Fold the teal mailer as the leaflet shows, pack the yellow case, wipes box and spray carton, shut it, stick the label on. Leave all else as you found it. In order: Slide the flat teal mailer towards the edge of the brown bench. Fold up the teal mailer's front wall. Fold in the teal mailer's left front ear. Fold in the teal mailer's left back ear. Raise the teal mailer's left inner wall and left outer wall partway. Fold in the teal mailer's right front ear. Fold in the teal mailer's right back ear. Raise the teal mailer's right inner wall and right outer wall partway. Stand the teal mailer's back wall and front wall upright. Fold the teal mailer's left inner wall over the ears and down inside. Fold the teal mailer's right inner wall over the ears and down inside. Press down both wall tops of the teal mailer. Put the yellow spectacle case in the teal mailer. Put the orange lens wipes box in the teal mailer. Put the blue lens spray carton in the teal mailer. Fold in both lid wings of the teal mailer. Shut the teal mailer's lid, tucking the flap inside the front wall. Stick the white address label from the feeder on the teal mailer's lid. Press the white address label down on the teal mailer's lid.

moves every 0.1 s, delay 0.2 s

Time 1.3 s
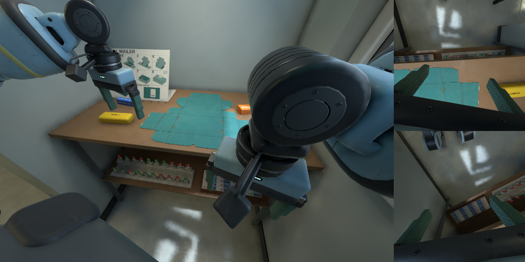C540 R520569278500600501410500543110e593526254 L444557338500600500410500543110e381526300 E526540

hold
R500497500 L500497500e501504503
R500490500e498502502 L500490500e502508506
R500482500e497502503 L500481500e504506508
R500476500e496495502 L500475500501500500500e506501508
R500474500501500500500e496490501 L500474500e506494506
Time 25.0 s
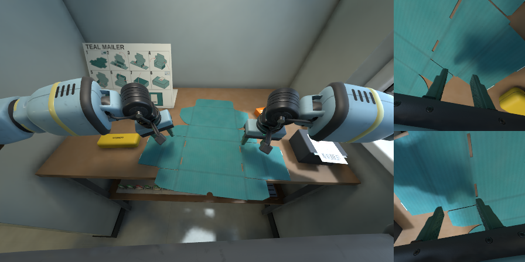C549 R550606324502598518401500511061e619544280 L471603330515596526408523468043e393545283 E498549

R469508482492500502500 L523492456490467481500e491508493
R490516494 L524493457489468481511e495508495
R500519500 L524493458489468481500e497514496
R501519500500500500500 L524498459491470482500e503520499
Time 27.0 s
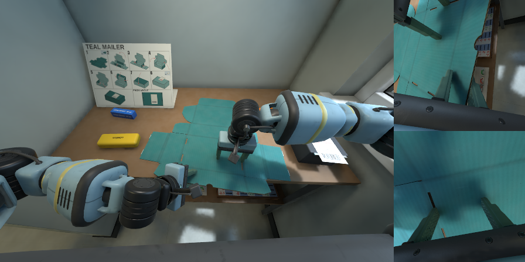C549 R531614313499600501401499513080e605549290 L498612296548571552490564423027e396572279 E498549

L501493504498500500500e499494503
L500497501496500500500
hold
R501502500500500499482 L500498501498499499500
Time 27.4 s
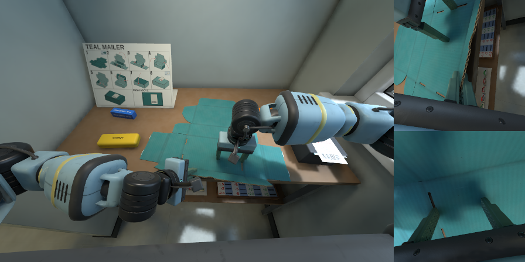C549 R531614313500600501401500512080e604549290 L499608298547571553490564423003e396569281 E498549

R505485499 L500498504490499501500
R510462499 L500497507478499502500
R515452498499507503491 L500498507470499503500e503483506
R520460495498519507500 L500498507467499503500e508493506
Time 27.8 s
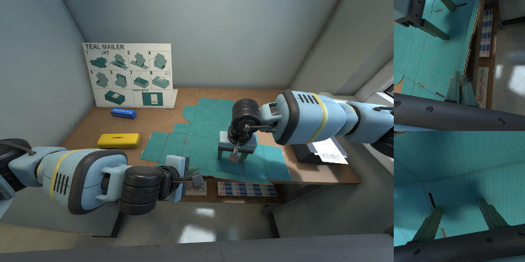C549 R531612312500600500401500512063e605548290 L499607299546575548489558419003e397566282 E498549

R525470494497528509493 L501499507465499504500e513498508
R528476493497532510500 L502500508465499504500
R527478493497534511494 L502501508466499503500
R525481493496534511500 L501502508466499503500
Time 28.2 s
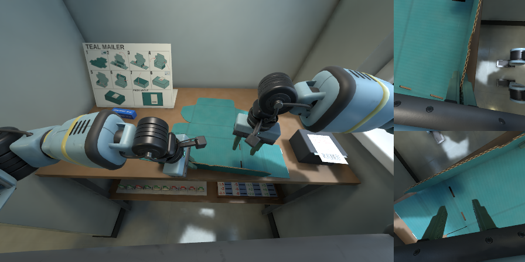C549 R540594311492600499407493536047e616541282 L499606302541591509488516402003e400561285 E498549

R517488496498533512500e528498466 L501503507466499503500
R506498500501532515500 L502504507466500503500
R496505502503530516500 L502505507468500504500
R491509504504527515500 L501505507470499504500
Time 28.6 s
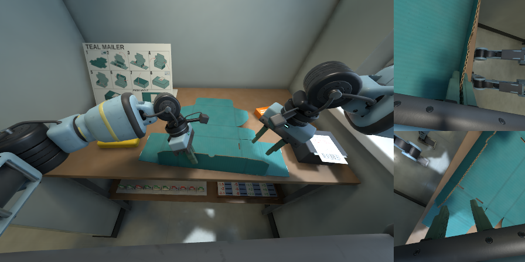C549 R550587308475597504438481576041e630540267 L499606306536586464489466407003e411563289 E498549

R488511505505525514500 L500505506474499503500
R486514506506527515500 L500503504484499501500
R486514505506528515500 L500501502497500500500
R491508502503518511500 L499499505513500498500
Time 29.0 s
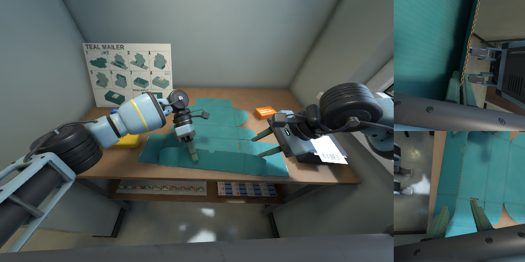C549 R547590310459588523480467592041e636544258 L500608309532564431492429430003e428567292 E498549

L499497511525500497500
R500500501 L498496514532499496500
L498496514533500495500
L497498513533500495500
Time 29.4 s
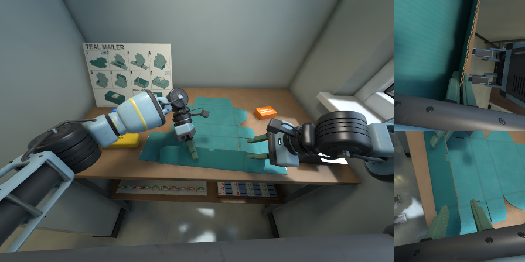C549 R543594311454580539510461592041e638548255 L500608311533573441491440420003e424565292 E498549

R498500500 L497499513532500496500
R492500501 L496501514532500496500
R486500502 L495502514532500496500
R483501503e490499518 L495503512532500496500
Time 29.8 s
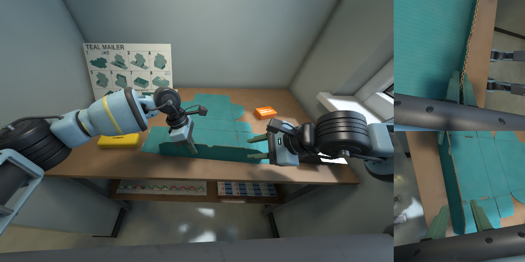C549 R543594311454580539510461592041e638548256 L499606317538591483489486402003e410560290 E498549

R484501503 L496503510530500495500
R490500502 L498502506519500496500
L499502502507500498500
hold
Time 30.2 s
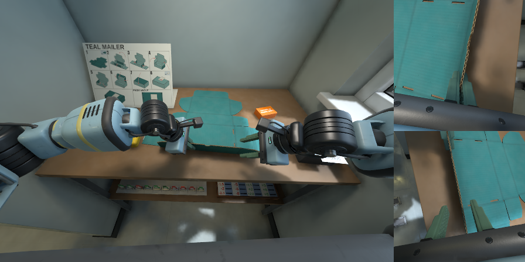C549 R536593312454580538509461592041e634548262 L497606322543586526490533406003e399560285 E498549

hold
R494508505501500500494 L500501501
R488517510501500500489
R486521513
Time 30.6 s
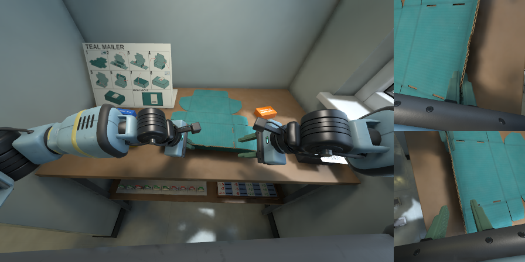C549 R535593312454580538510461592041e633548263 L497606322544584532490540409003e398561284 E498549

R487520513500499500496
R487520512
R487519511500499500474
R492512507
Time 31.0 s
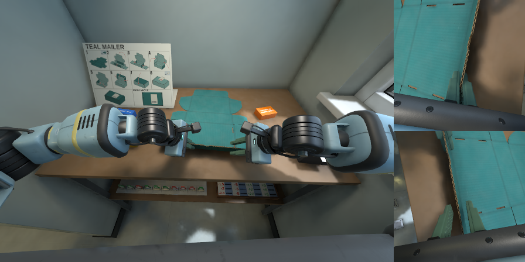C549 R530601317454580539509461592026e628552269 L497606323544584532490539409003e398561284 E498549

hold
hold
R500500500
hold
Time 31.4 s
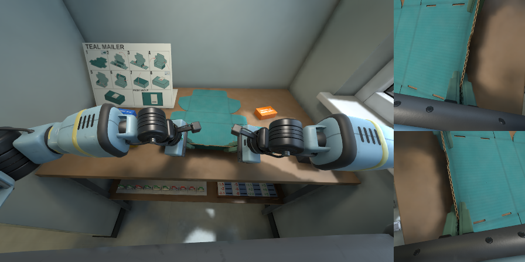C549 R527606320453580538508461592003e625556272 L496606323543584532491539408003e398561284 E498549

L501501499500501499517
hold
hold
hold
L497495499e498493500
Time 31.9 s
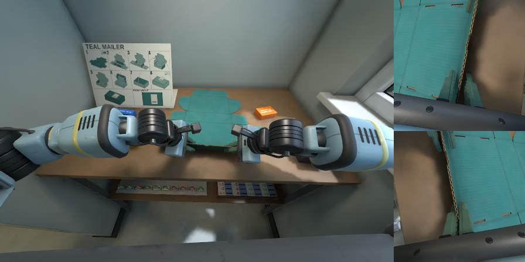C549 R527606320453580538508461592002e625556272 L497606322544584532491539409020e398561284 E498549

L483475496
L469456492499502501494
L469465491494513509500
L476485492489525516495
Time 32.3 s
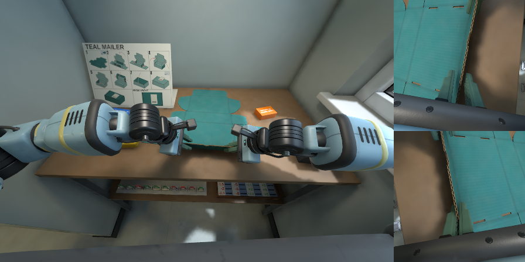C549 R526607320453580538508461592002e625556272 L492600321544584531490539409020e395558283 E498549

L480497494486532519500
L479500495486533520497
L477501495486532520500
L478503496487531520495
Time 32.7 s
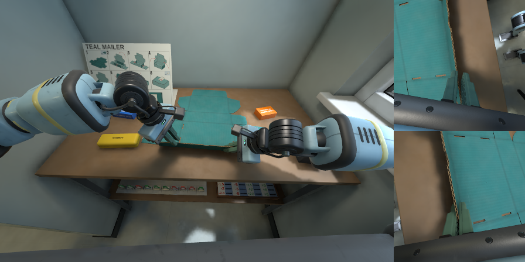C549 R526607320453580538508461592002e625556272 L481593318530595504451519415004e393548283 E498549

L482511499490524516500
L487521502493516510500
L492532504497508505500
L497534507
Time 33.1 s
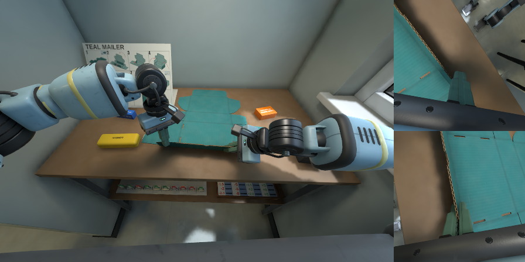C549 R526607320453580538508461592002e625556273 L473597317502598481421490440000e404544289 E498549

L498519517502500500500
L496504529504500500500
L501497535507499500500
L509492534510499500500
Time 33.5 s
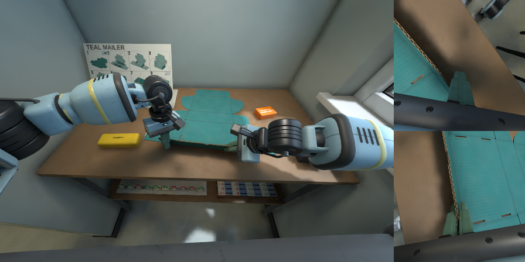C549 R527606321455580540511460591003e625556274 L472605322499598481418488444000e407549291 E498549

L520490526512499500500
L529492517512499499500e519490506
L534496506511500498500
L534499498511500498500
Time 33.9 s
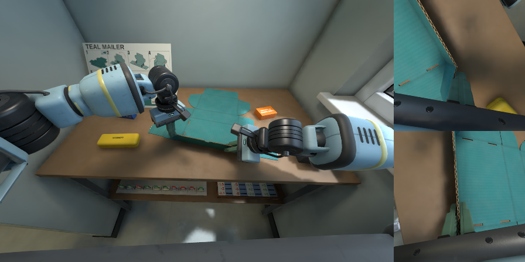C549 R527606320455580540511461591005e625556273 L477602334499600495418496443000e413546292 E498549

L531501491508500498500
L521503488504500499500
L511503492502500500500
L503498498
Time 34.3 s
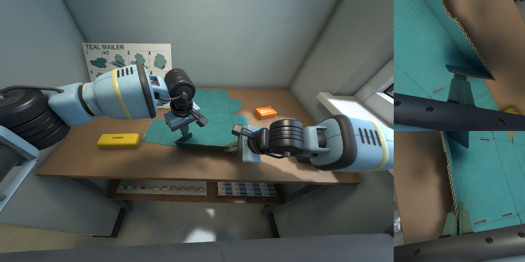C549 R527606320453579539509460591003e625556272 L490602332501600508418505443000e419544294 E498549

L497476508
L492457518499498498500
R501498500500500501500 L484464531498490493500
R502495500500500503500 L476485541496482487500
